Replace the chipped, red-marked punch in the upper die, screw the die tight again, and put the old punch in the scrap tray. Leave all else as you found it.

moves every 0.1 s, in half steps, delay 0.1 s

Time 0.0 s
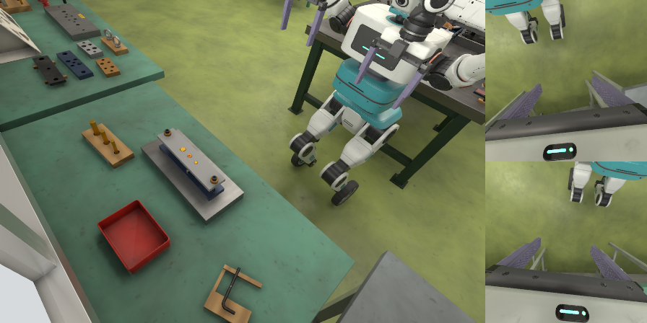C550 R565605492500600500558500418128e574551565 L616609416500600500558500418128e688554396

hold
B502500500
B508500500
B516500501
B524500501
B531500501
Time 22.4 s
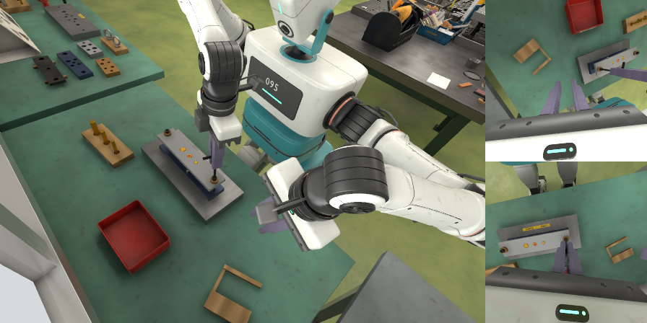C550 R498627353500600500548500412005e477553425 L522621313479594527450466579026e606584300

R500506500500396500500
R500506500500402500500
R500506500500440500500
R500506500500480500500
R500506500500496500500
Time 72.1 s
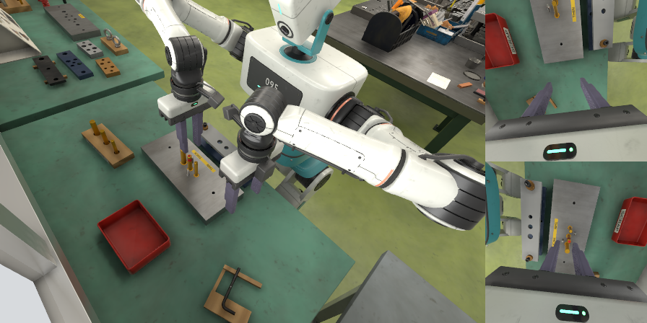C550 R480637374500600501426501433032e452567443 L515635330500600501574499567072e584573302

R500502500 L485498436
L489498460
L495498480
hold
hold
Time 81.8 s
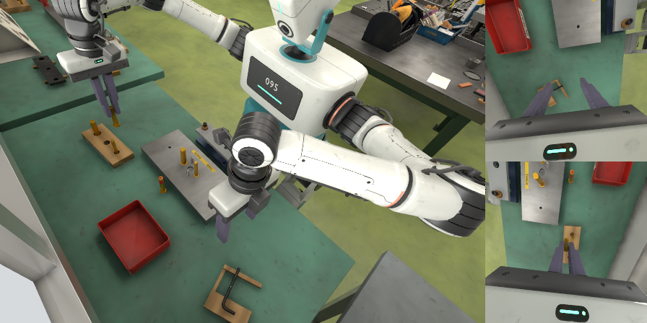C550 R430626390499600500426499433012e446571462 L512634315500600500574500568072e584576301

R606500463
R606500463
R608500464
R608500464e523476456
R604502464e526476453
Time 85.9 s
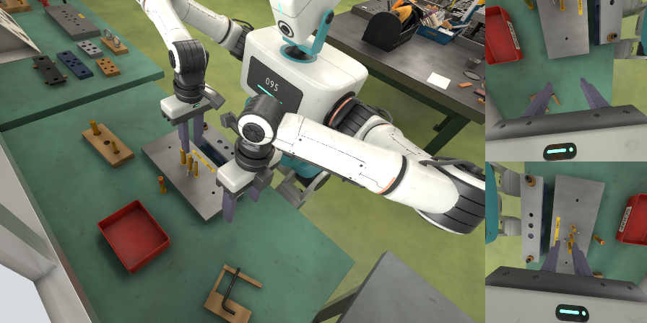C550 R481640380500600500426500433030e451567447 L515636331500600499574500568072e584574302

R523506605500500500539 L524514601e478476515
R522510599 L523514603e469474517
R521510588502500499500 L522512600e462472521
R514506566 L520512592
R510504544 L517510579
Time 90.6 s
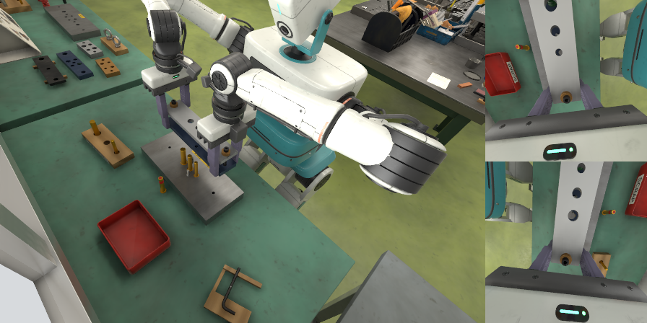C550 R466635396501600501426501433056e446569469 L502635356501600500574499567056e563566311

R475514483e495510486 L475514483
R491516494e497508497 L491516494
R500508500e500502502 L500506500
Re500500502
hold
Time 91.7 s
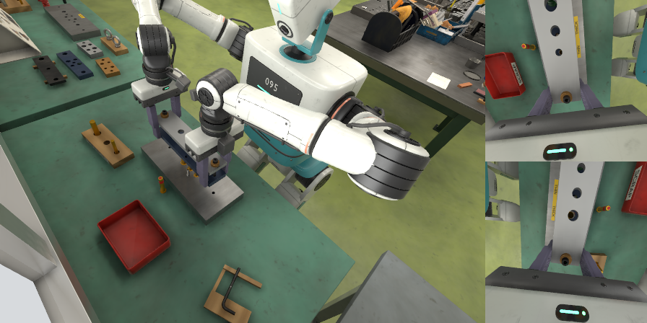C550 R461642393500600500426500433056e445573466 L497641353501600500574500567056e559569311

R502508500 L502508500
R502506500 L502506500
hold
R501492502 L501492502
hold
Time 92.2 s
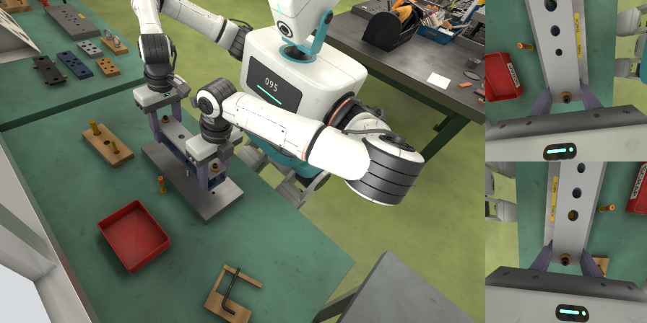C550 R461646393500600500426500433056e444575466 L497646353501600500574500567056e558571310

hold
R502492500
hold
hold
R504490501 L503490503
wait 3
R502506500e500498498 L501504502
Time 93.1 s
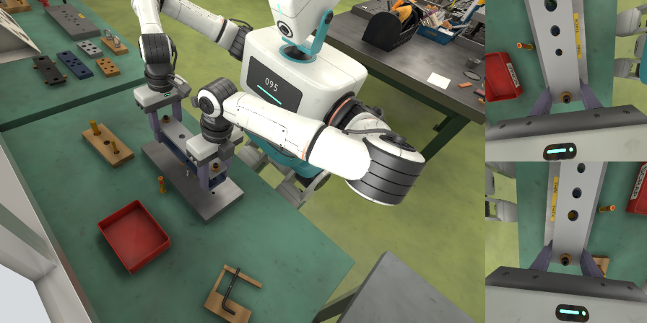C550 R462646393500600500426500433056e444575466 L498646353501600500574500567056e559571310

R502520500e499504498 L501518502
R502526500e497510497 L501524502e497510497
R502524500e497510495 L500522502e497508497
R502524500e497510495 L500522500e497508497
R502524500e497510495 L501522502e497510497
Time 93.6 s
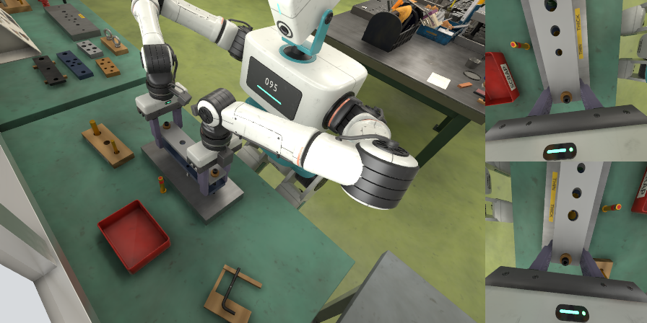C550 R462653393500600500426500433056e443577466 L498652353501600499574500567056e557573309

R502522500e497510495 L501522502e497510497
R504518501e497508495 L501516502e497508497
R504506501e499502496 L501506502e498506500
Re500500498 Le500502500
hold
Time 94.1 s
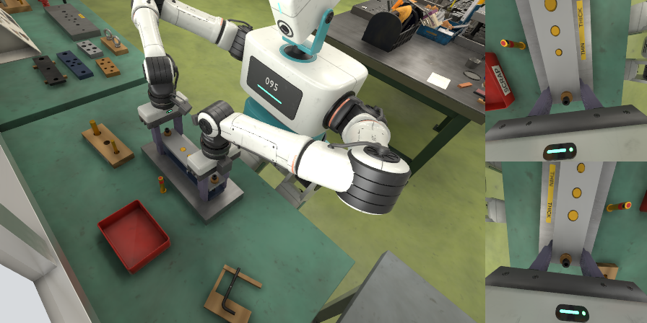C550 R461659393500600500426500433056e442580465 L498659353501600500574500567056e556576309

hold
R502504500500500500516 L502502500502500500516
R502496500 L502494500
R502466500 L502466500
R501434502 L502434500
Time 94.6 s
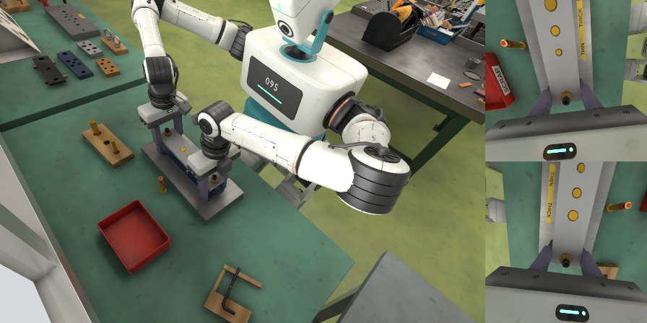C550 R462659393500600500426500433063e442580465 L498659353500600500574500567059e556576309

R501426502e515466508 L502426500e516466510
R500434502502492500460 L500432500500492500460
R500458502502458500460 L500458500500452500460
R500484502500420500460 L502486500500410498460
R498496500500404500460 L500498500500394498464e506470516
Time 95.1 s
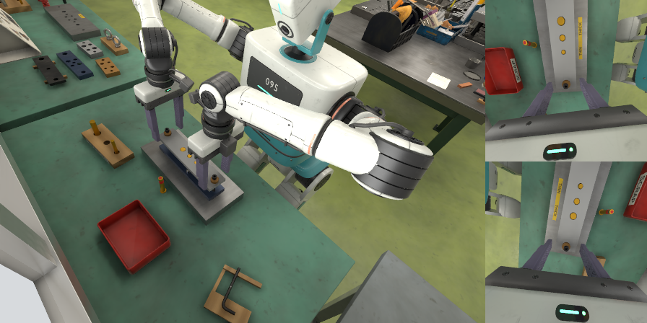C550 R462642393500600500436500423065e444574466 L498642353500600500562500578058e560568311

R500498500500402500479 L500498498500390500500
R500498500502400500500e495512497 L500496498500388500500
R500498502502400500500 L502498500500388500500
R500496502500402500500 L500498500498390500500
R500498502500402500500e496512499 L500496500500390500500e508464527
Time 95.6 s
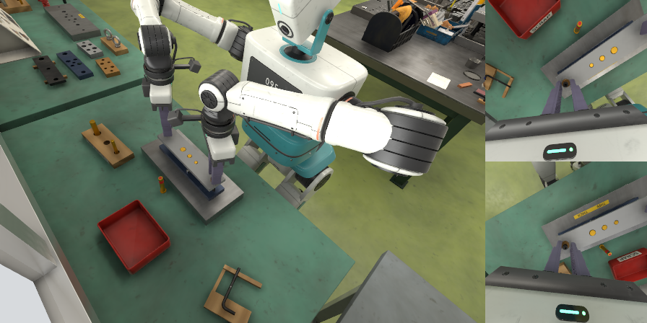C550 R462641393500600500525500403022e443578466 L498641353500600501463499593022e562560316

R500498500500400500500 L500496500500388500500
R500496500500400500500 L502496499500390500500
R498496500500400500500 L500498498500390500500
R500498500500408500500e497510495 L500498500500388500500
R500498500500444500500 L500496500500388500500
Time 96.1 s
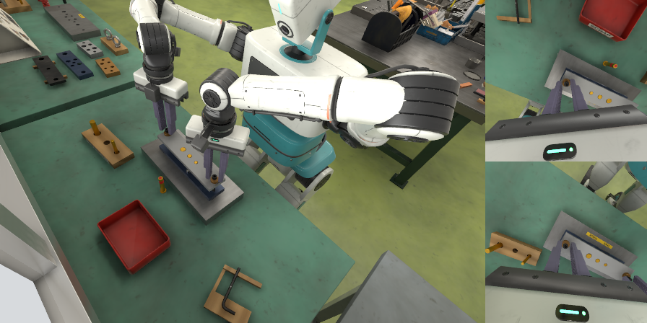C550 R461640393500600500593500464022e441583465 L498640353500600500401500513022e564551323

R500500502500480500500 L500496500500398500500e504464542
R500500500 L500498500500438500500
L500500500500478500500
hold
hold
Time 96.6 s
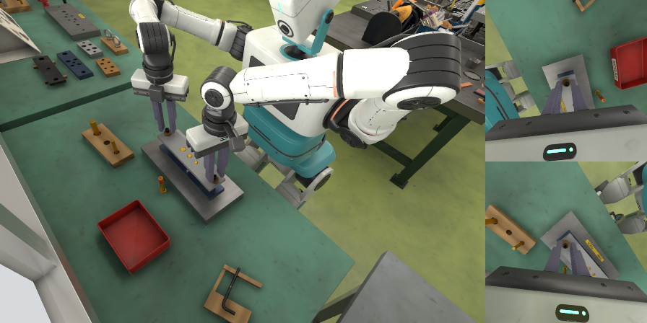C550 R461640393501600500599499489022e441583465 L498640353499600500417500445022e565544331

hold
hold
hold
R498500500
L498500500
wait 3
L500504500500490500500
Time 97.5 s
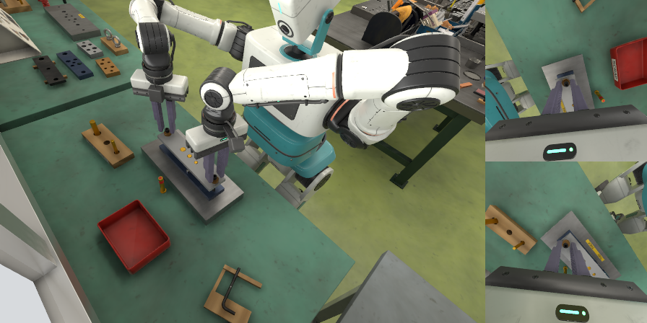C550 R461640393501600500599499489022e441583465 L498640353500600500417500445022e564544331

L498508500500482500500
R498504500500498502500 L498506500500484500500
R498508501500496502478 L498502500500490500478
R500508502 L500502500500492500500
R500504500 L500502500500494500500
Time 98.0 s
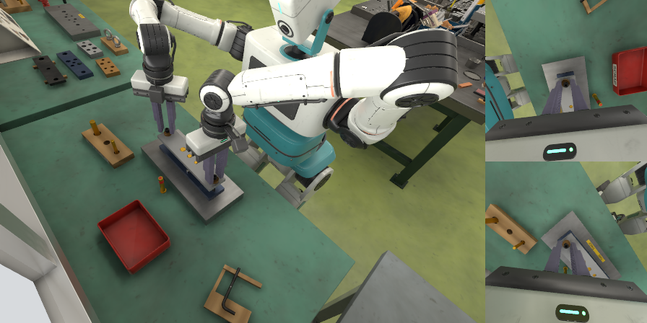C550 R461641393500600500600500490022e441584465 L498641353500600500423500436022e564544332

hold
hold
hold
hold
R500502500500548500500 L500502500500550500500
R500502500500598500500e506484501 L500502500500600500500
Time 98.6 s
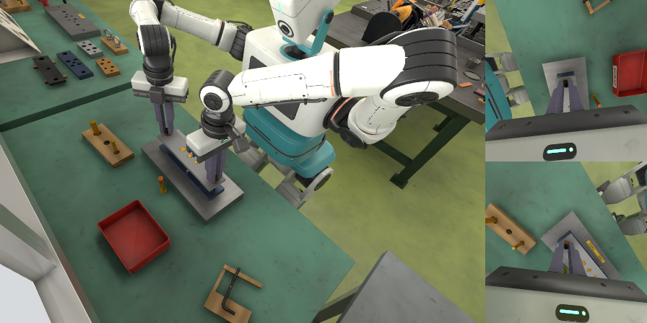C550 R461641393500600500600500490012e441584465 L498641353500600500425500434013e564544332

R500502500500616498500 L500502500500614500500
R500502500500616498500 L500502500500616500500
R498502500500616500500e506480501 L500502500500618500500
R498502500500616500500 L498502500500618500500
R498502500500618500500 L498502500500618500500e495534472
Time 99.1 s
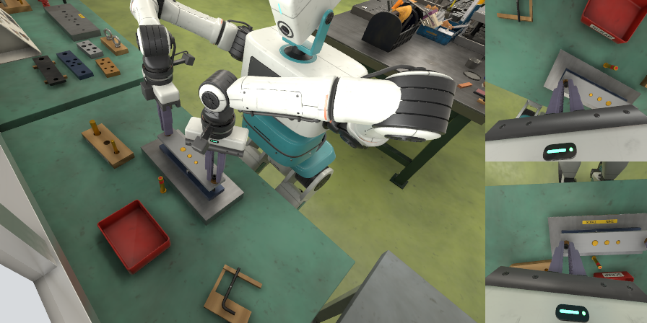C550 R461641393500600500542500409012e442580466 L498642353500600500405500531013e563553321

R498502500500618500500e510478502 L498502500500616500500
R500502500500616500500 L498502500500616500500
R500502500500616500500 L498502500500616498500
R500502500500616500500e510478502 L498502500500616498500e493530480
R500502500500616500500 L498502500502616500500
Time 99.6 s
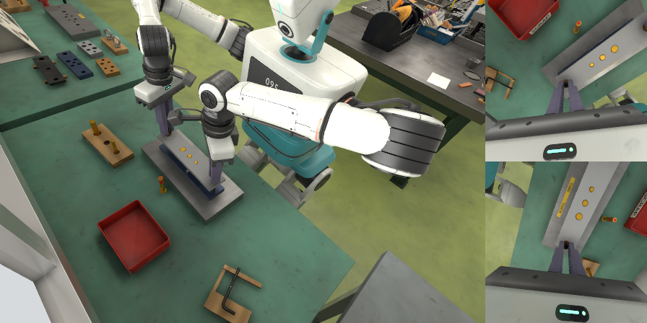C550 R461642393500600500437500422012e444574467 L498642353500600500487500599013e561563314

R500502500500618500500 L498502500502618500500
R500502500500618500500e512474501 L498500500500618500500e495526486
R500502500500616500500 L498500500500616500500
R500502500500616500500 L498502500502616500500
R500502500500616500500e516474500 L498502501502616500500e494524490
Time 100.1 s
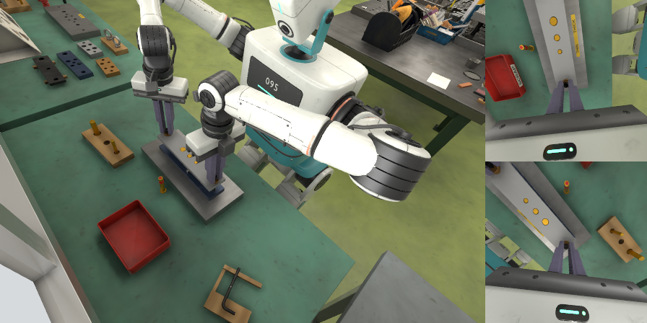C550 R461642393500600500403500523012e447568467 L498642353500600500583500555013e559570310

R500502500500616500500 L500502500500616500500
R500502500500618500500 L500502500500618500500
R500502500500618500500e519470497 L500502500500618500500
R500502500500616500500 L500502500500616500500
R500502500500616500500 L500502500500616500500e493520496
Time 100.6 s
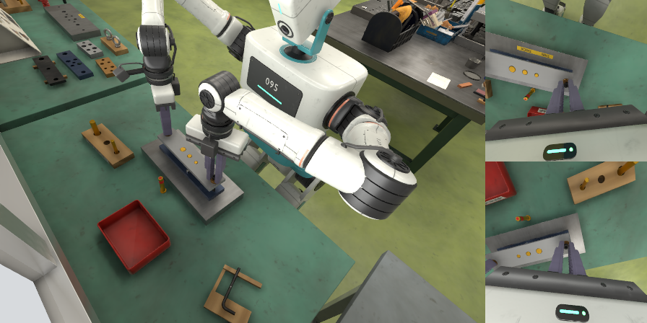C550 R461642393500600500478500598012e452560467 L498642353500600500586500449013e558578307

R500502500500616500500 L500502500500616500500
R500502500500610500510e529468493 L500502500500610500510
R500502500500574500500 L500500500500574500500
R500502500500526500500 L500500500500526500500
R500502500500462500500 L500500502500462500500e501486504
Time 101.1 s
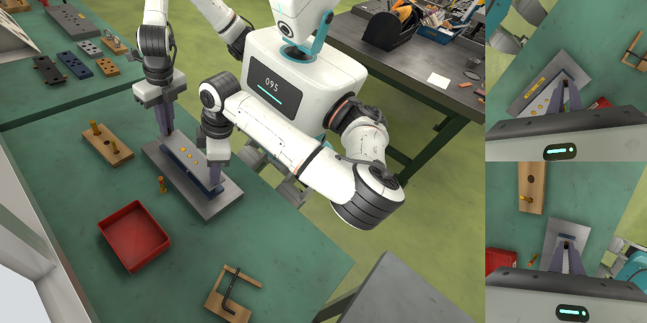C550 R461642393500600500569500572012e458553465 L498642353500600500506500400020e556583306

R500500500500408500500 L500500500500408500500
R500498500500386500500 L500500500500386500500
R499500498500382500500 L500500500500384500500e504476507
R499500498500382500500 L500500500500384500500
R500500500500384500500e483526504 L498500500500384500500
